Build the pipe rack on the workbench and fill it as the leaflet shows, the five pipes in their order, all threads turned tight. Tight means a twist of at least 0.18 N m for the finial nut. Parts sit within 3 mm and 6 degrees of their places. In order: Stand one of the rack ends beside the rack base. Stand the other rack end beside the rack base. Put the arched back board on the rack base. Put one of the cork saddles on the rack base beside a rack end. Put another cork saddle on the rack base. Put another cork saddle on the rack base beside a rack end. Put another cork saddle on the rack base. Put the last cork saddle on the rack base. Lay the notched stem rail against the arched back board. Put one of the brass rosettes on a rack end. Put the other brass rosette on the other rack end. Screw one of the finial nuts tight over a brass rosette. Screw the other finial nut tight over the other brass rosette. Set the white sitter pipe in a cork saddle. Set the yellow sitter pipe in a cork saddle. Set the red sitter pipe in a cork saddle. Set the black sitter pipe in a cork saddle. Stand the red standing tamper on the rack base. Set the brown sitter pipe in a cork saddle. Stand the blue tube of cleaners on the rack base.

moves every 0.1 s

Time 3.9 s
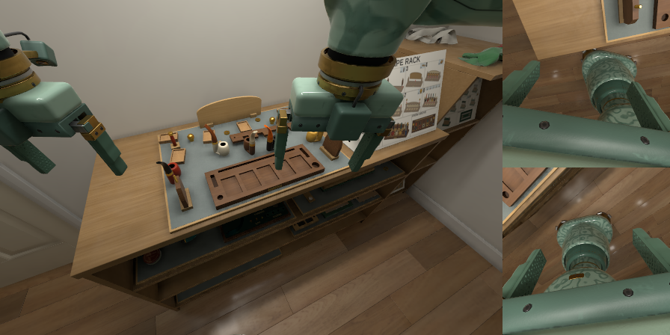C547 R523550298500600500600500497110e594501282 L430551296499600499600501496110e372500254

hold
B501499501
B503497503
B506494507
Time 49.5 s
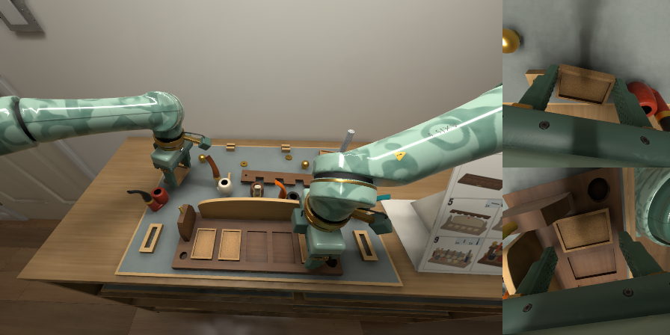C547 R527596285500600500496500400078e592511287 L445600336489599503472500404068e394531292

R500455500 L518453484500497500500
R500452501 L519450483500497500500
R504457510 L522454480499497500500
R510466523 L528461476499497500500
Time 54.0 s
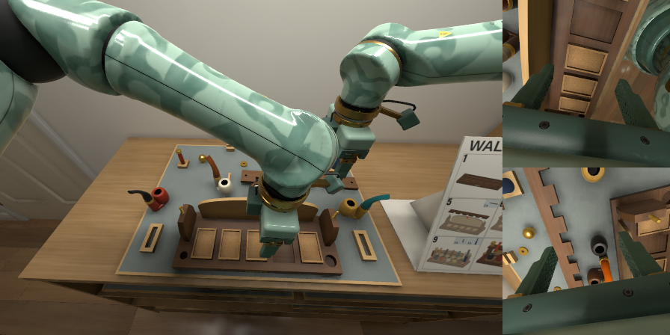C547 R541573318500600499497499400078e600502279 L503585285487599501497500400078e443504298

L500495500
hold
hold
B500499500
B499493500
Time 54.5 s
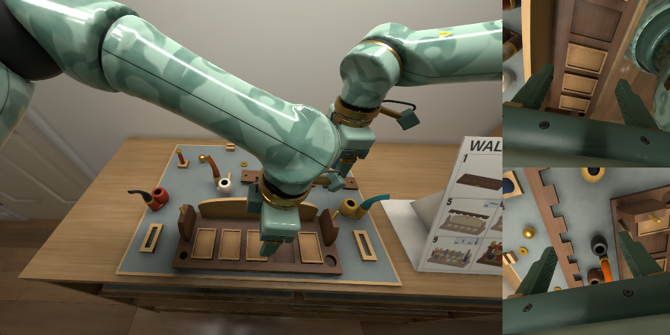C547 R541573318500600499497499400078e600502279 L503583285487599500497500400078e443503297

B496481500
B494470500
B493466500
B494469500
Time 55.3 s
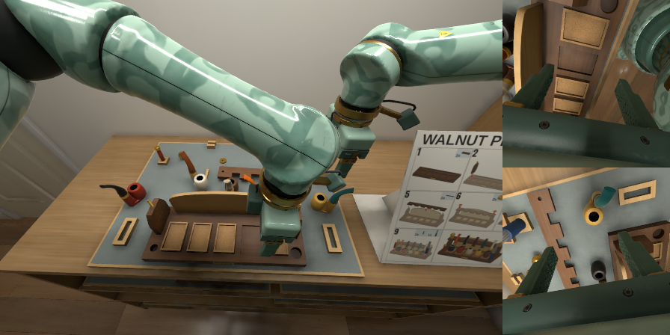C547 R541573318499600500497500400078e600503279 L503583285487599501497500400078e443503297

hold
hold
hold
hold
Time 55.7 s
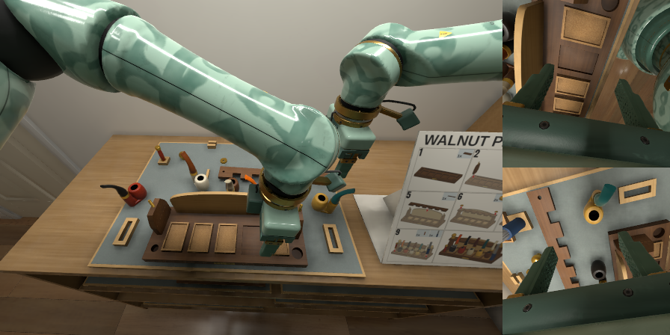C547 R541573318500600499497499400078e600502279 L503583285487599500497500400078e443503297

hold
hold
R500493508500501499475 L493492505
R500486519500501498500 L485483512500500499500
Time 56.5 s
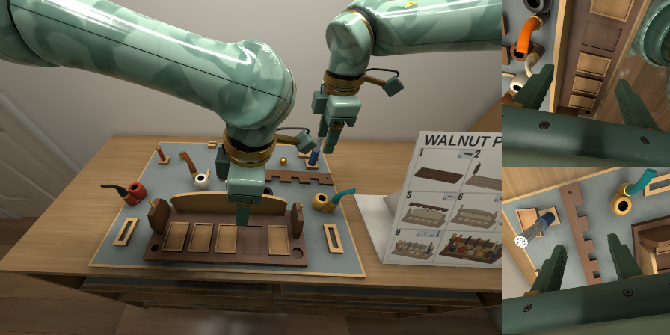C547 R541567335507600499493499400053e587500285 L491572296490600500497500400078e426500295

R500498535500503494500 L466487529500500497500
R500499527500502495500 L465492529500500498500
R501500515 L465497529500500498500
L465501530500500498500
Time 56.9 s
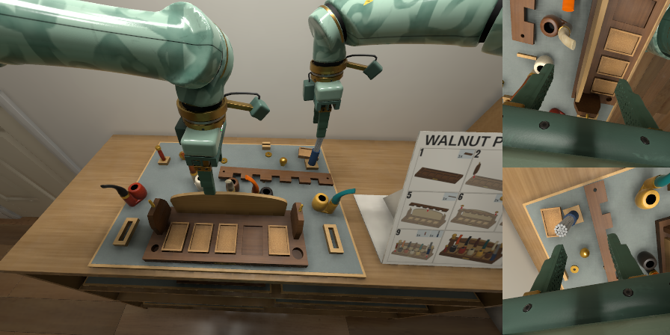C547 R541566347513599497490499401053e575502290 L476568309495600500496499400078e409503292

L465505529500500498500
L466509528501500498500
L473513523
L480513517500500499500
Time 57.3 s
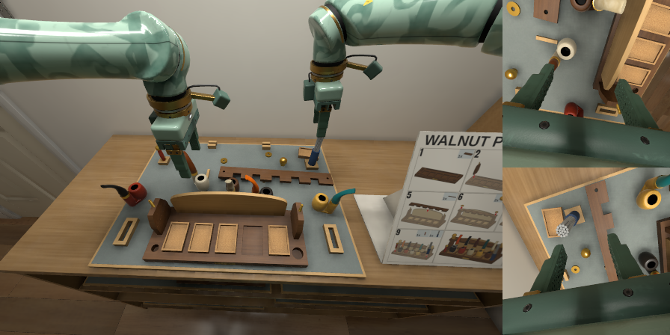C547 R541566347514599498490499401053e576502290 L463571321499600500496500400078e398511290

L490507509
L497502502
hold
hold
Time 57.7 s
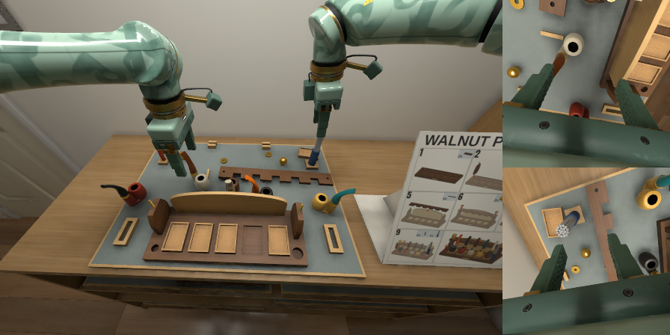C547 R541566347514599498490499401053e576502290 L459574324499600499496499400078e396513290

hold
R500499500 L500498499
R500498499e500501500 Le500501500
Re502502499 Le500504501
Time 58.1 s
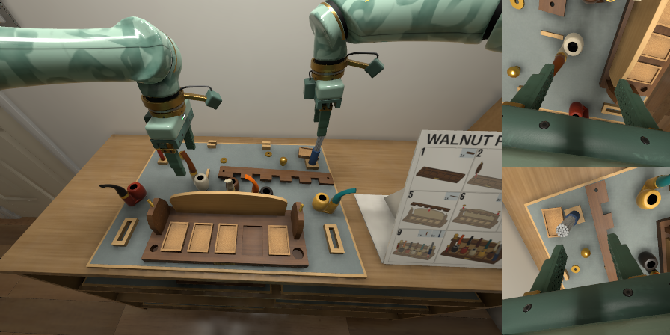C547 R541565347514599498490499401053e575501290 L459572323499600499496499400078e396512289

R500499500e502505500 L500499500e499505502
Re502506501 Le499506502
Re503507501 L501498499e499507502
R500497499e502505500 Le499506501
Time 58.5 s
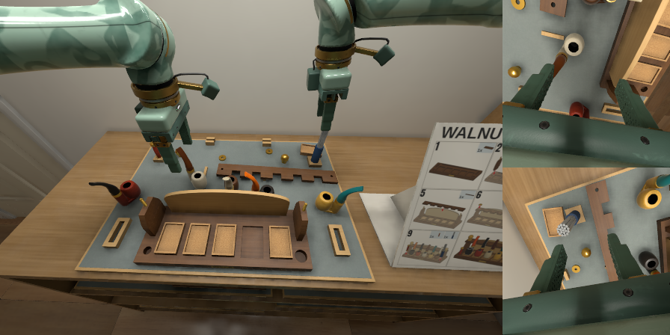C547 R541559344514599498490500401053e576498287 L459567321499600499496499400078e395509287

Re502507501 Le499508501
Re502508501 Le499507501
R500499500e502509501 L500499499e499508502
Re502509501 Le499509502
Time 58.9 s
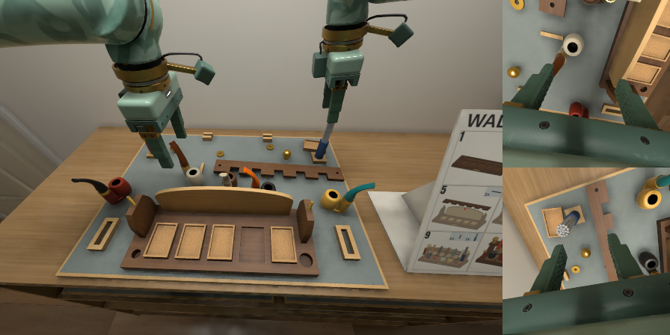C547 R540550339514599498490500401053e577492283 L459557315499600500496500400078e395503283

Re501508501 Le499508502
R500500499e500508501 L500500500e500508502
Re500507501 Le500506501
R500500500 L500500499
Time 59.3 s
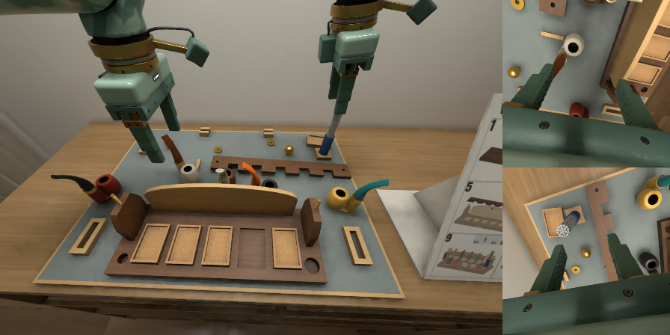C547 R540543335514599498490499401053e578488278 L459550311499600500496500400078e394499279

hold
hold
hold
hold
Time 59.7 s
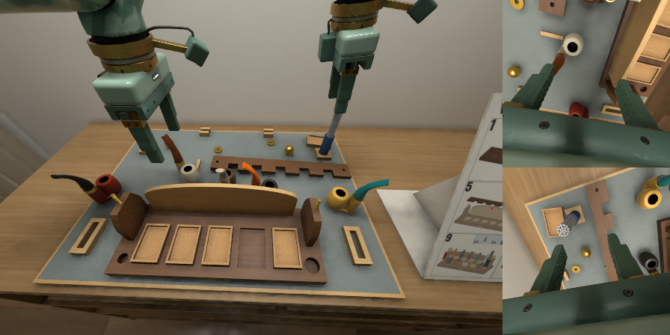C547 R540543335514599498490499401053e577489279 L459550311499600499496499400078e394499279

hold
R500500512500501499500
R500501527500502497500
R500506537499503495500
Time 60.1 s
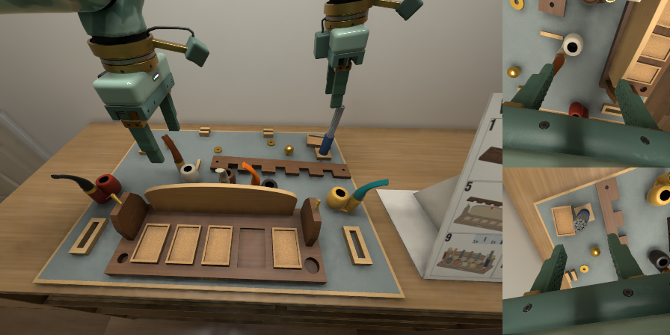C547 R540543343516599497488499401053e572490282 L459550311499600499496499400078e394500279

R500509541499503493500
R501521532500503492500e458536522 Le500500500
R501537519500504492500e476537518
R502547508499504492500e489533513
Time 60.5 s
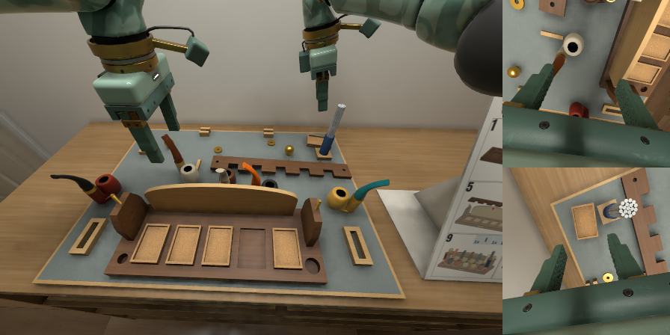C547 R541553354525597494483499402053e555504291 L459550311499600499496499400078e394499279

R502550502499504492500e495530510
R501545500500503493500
R501537499500502495500
R501522499
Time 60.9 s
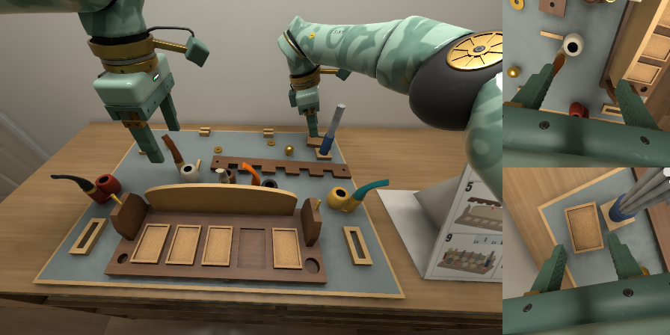C547 R541572355535593491478499403053e553516295 L459550311499600499496499400078e394499279

R500508499
hold
hold
R500507500
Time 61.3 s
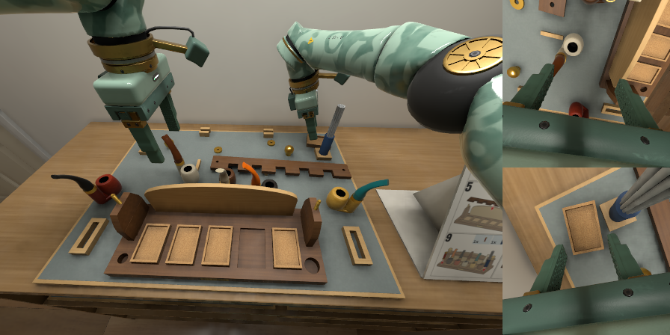C547 R541575355535593492478500403053e553517295 L459550311499600499496499400078e394499279

R500515500
R501516500500501499500
R501513500
R500507499
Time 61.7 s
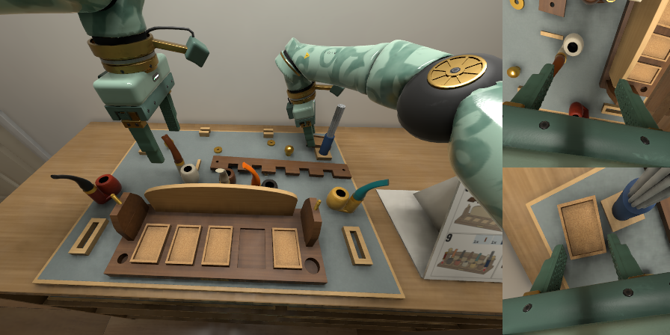C547 R541582355536593491477500403053e553521296 L459551311499600499496499400078e394499279

R500502499
hold
hold
R500499500500500500494
hold
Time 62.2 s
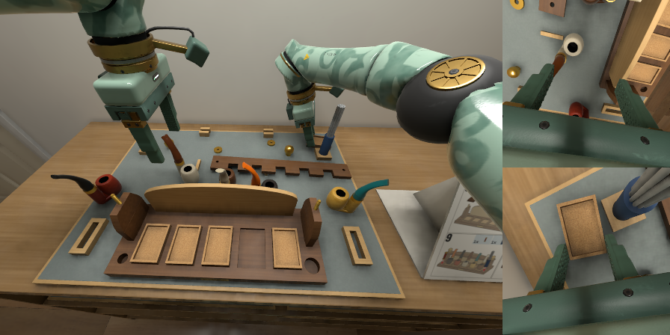C547 R541582356536593491477500403046e553521296 L459550311499600499496499400078e394499279

R500499499500500500494
hold
hold
hold
R500493499500499500500
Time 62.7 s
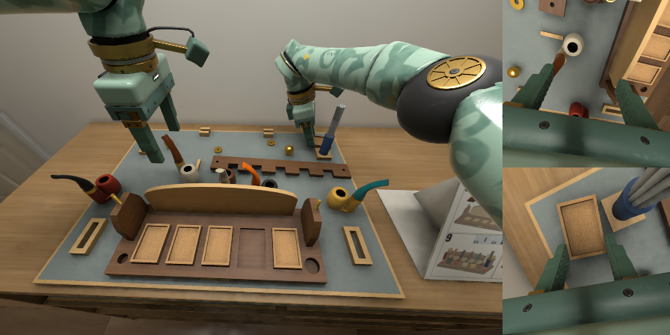C547 R541582355536593491477500403046e553521296 L459551311499600499496499400078e394499279

R500483500500498500500
R500469500500495500500
R500456500500491500500
R500448500500488500500
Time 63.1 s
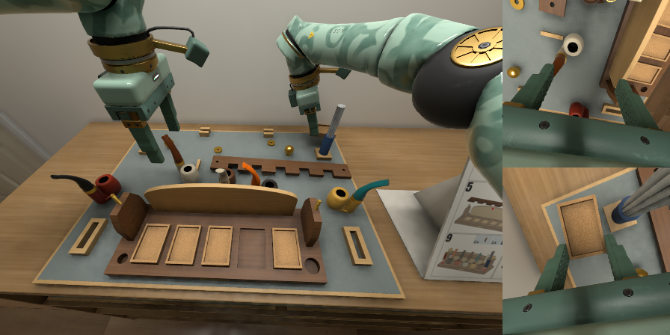C547 R541569356536593494485500401046e553513294 L459551311499600499496499400078e394499279

R500446500500486500500
R500448498500485500500
R498448496499485500500
R493455486499485500500
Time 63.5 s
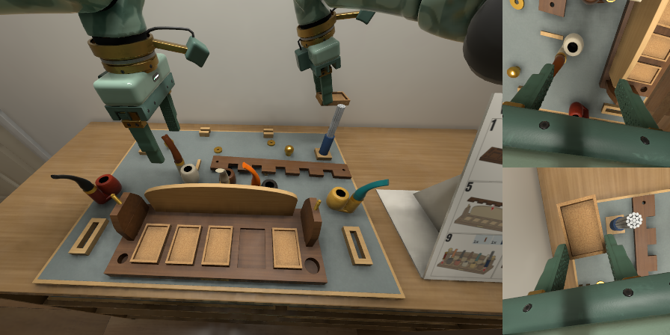C547 R541546355536593503508500400046e553500289 L459551311499600499496499400078e394499279

R485468471500483500500
R480482459501483500500
R477492454500483500500
R476498453499482500500
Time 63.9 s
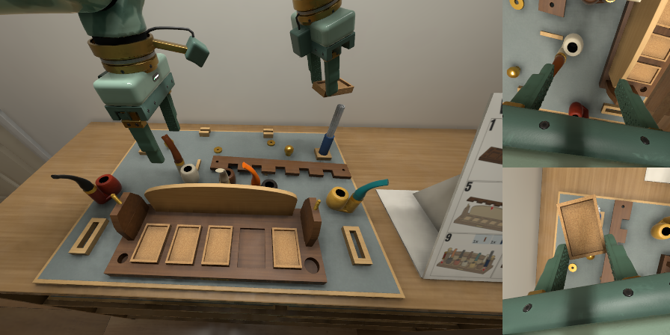C547 R533537339535593513533500406046e563486280 L459550311499600499496499400078e394500280

R476500453499482501500 L500500500
R478500456499484501500e516492490
R481500462499486501500e510496494
R486501474499490500500
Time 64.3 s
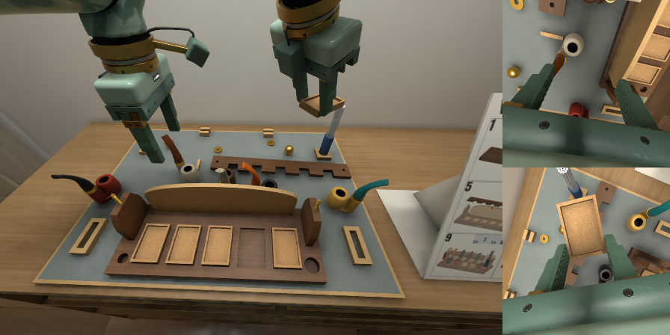C547 R524537321531593521556500417046e570481275 L459550311499600499496499400078e394499280

R494500488
hold
hold
hold
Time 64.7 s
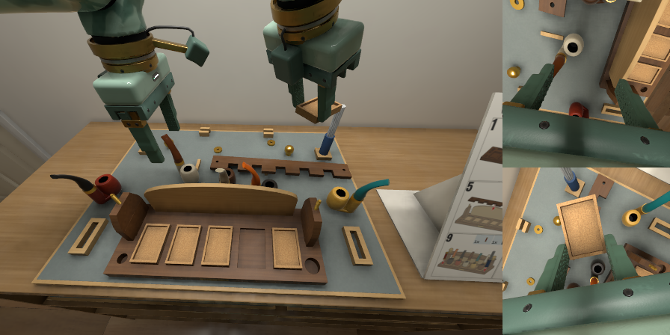C547 R522537318530593522559499419046e571480274 L459550311499600499496499400078e394499279

R500500500
hold
R500500500
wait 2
L500499499
R500496499e500497498 L500496499e500499499
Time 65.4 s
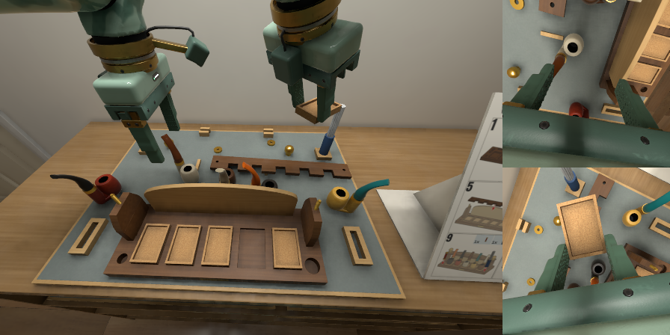C547 R522537318530593521559499419046e570481274 L459550311499600499496499400078e394499279

R500490498501500500500e499491496 L500490498e500494498
R499484497e498484493 L500484498501500500500e501488496
R499480497e497480492 L500479498e502483494
R500477498e497478491 L500477498e503480494
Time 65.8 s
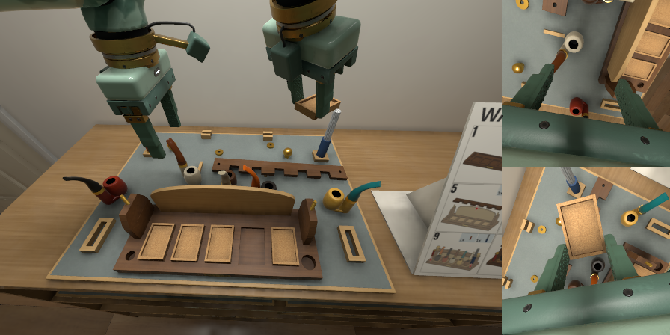C547 R522536320530593522559500419046e570480275 L459550314499600500496500400078e395500281

R500473499e496476489 L500473499e503477493
R500474499e496477490 L500474499e503478493
R500477499501500500500e497479492 L500478499e503480494
R500479500e497480493 L500479500e503480494
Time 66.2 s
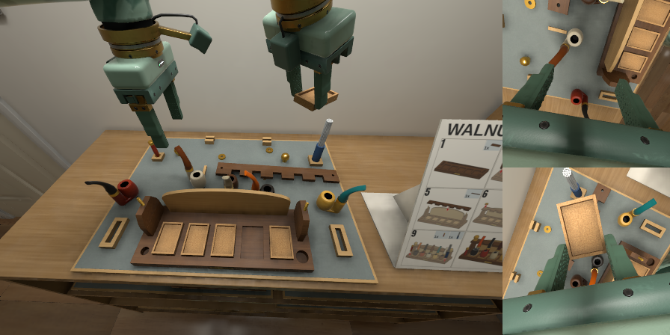C547 R522535326530593523559501419046e568480276 L459549319499600500496500400078e397500283

R501480500e496480493 L500479500e503481494
R500479499e496480493 L500479499e502481495
R500478499e496480494 L500479499e503480495
R500478499e496480494 L500478500e503479495
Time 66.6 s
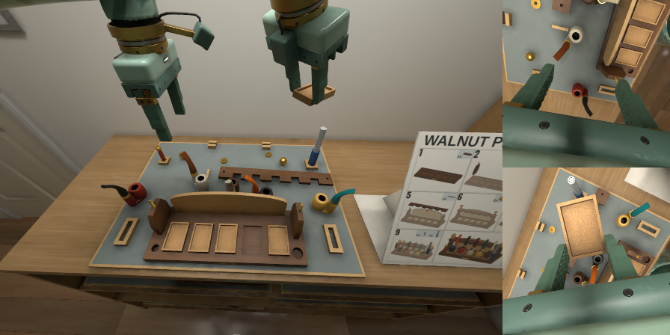C547 R522535330530593523559501419046e566479277 L459549323499600500496500400078e398500285

R500480500e496481495 L500480500e503481495
R500482500e496482495 L500481499e502482495
R500480500e497482495 L500481500e502482496
R500478500e496481495 L500479500e503481496
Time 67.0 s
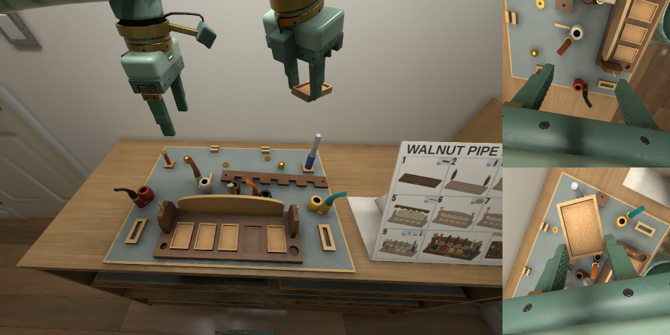C547 R523536335530593523559501419046e565481280 L459549328499600500496500400078e400502288

R501480499e496481495 L500479499e503481496
R501481499e496482495 L500481500e503482496
R500484500e496484497 L500484500e503485497
R500484501e496484497 L500483500e502485497
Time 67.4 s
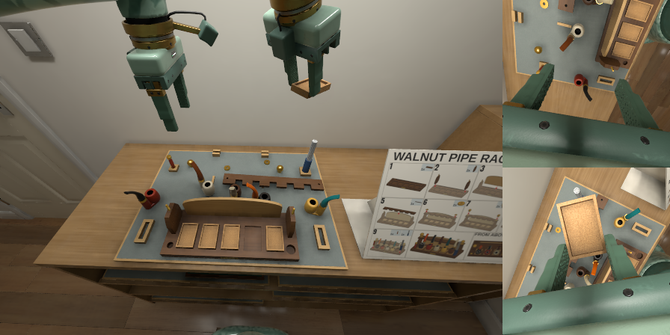C547 R523536339530593523559501419046e563482281 L460550332499600500496500400078e401503290

R500483500499500500500e496484497 L500482500e503484497
R500485499e497485498 L500485500e502486498
R500490500e498486499 L500490500e501489499
R500495501 L500496500
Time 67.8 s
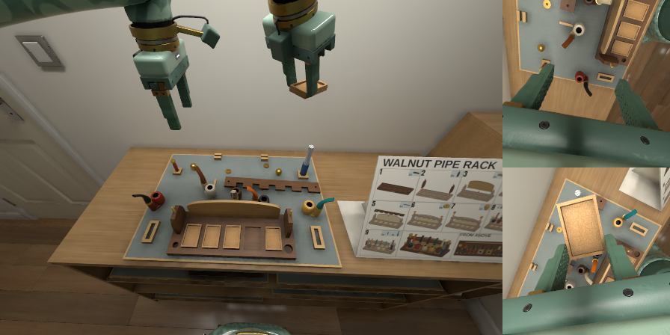C547 R523538342530593522559500419046e562484284 L460552336499600500496500400078e402505293

hold
L500500500499500500500
hold
hold
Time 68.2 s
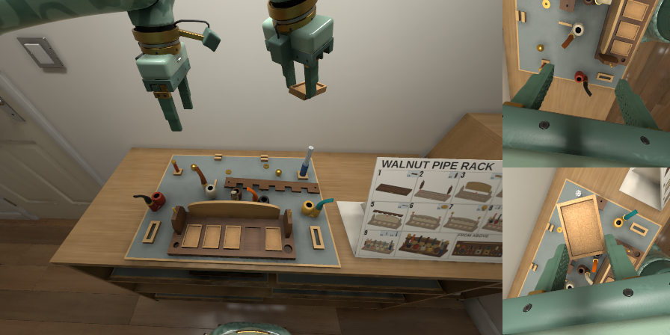C547 R523539342530593522559500419046e562484284 L460552336499600499496499400078e403505293

R496510491500497500500
R492522484500495500500
R489531478500492500500
R487536474500489500500
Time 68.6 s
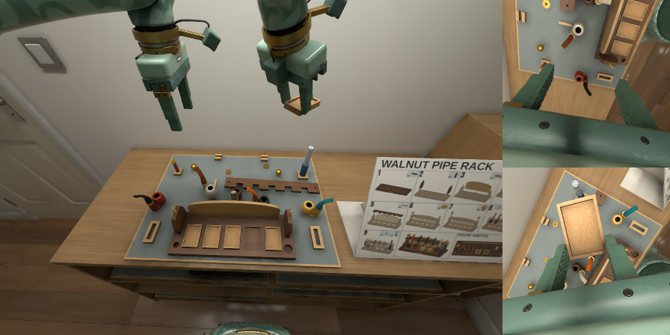C547 R520548337529593524565500424046e564485285 L460552336499600499496499400078e403505293

R486539472500488501500
R485540471499487501500
R486540472499487500500
R485539472500486500500
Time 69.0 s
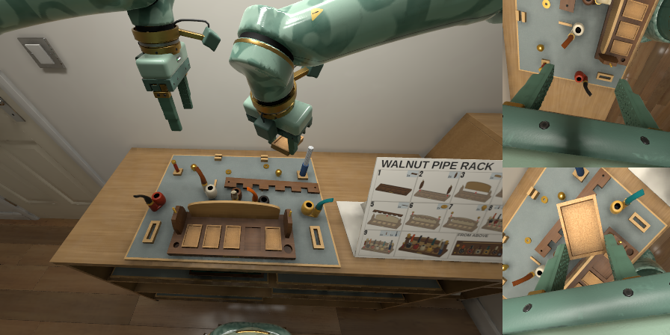C547 R514566325524593529578499438046e566491288 L460552336499600499496499400078e402505293

R485539472500485501500
R485540472500485501500
R485539472500486500500
R485539472499486500500
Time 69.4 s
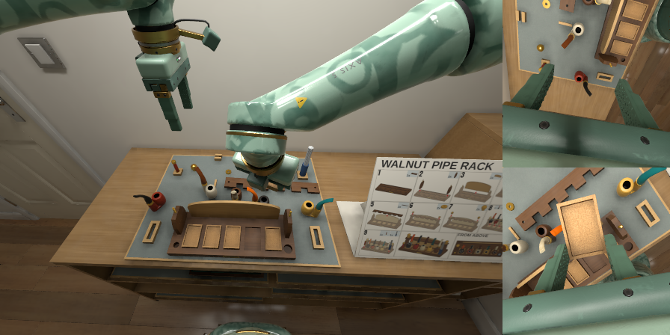C547 R507583313517593534590500457046e562498293 L460552336499600499496499400078e402505293

R485539472499485500500
R486539472500486500500
R487541473500486500500
R487542476500487501500
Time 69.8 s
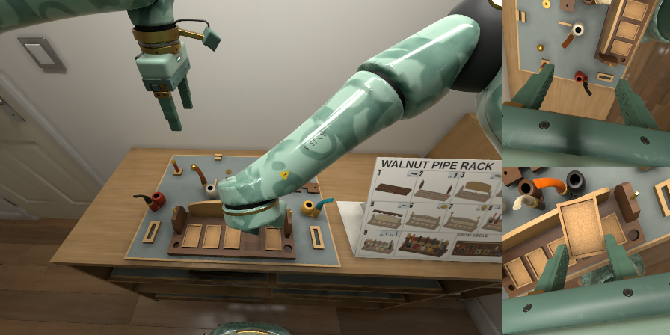C547 R501602301509593537597499477046e552508298 L460552336499600499496499400078e403505293

R490544483500488501500
R494546489500489500500
R497542494500491500500
R499532498500494500500
